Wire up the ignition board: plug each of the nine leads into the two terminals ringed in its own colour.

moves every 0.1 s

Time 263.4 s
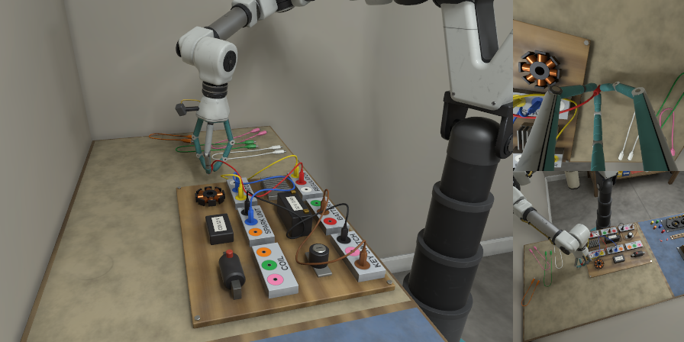C527 R467614478488599508507493599008t500490699i507506699m489505699e517508544

R508482496t500513495i483489492m516490493
R506486497m515490494
hold
hold
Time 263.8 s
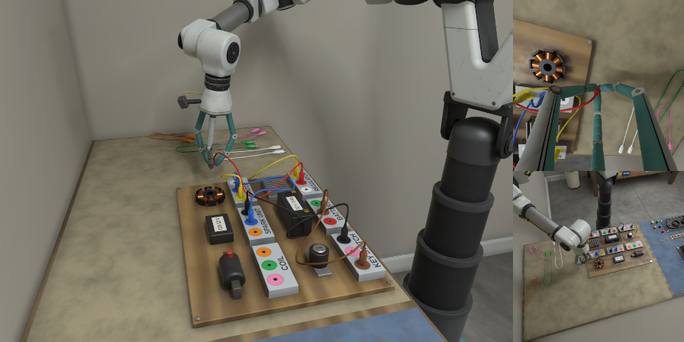C527 R468609477488599508507493599007t500491698i506506699m488504699e517507545

R502498499
hold
hold
hold
R505490497
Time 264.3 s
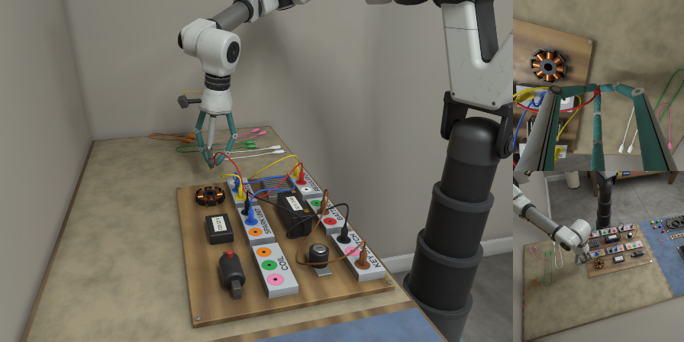C527 R468609477488599508507493599007t500491698i505506699m488504699e517507545

R509480493500499500500
R516468487499492499500
R523461481497484498500
R531461476496474495500
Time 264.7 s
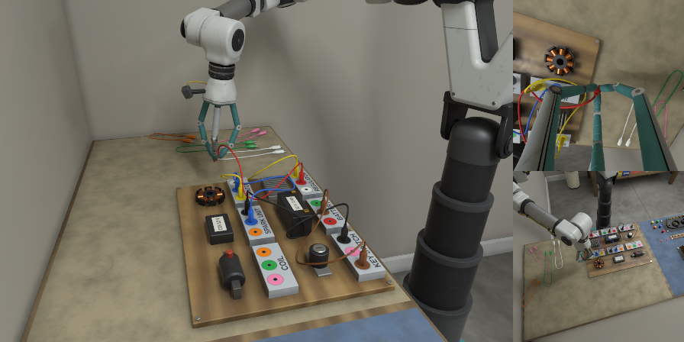C527 R472601473488599506500494600007t500491698i505506699m488504699e519505546

R536466471496468494500
R538476468496464493500
R538485467497463492500
R537492468498463491500
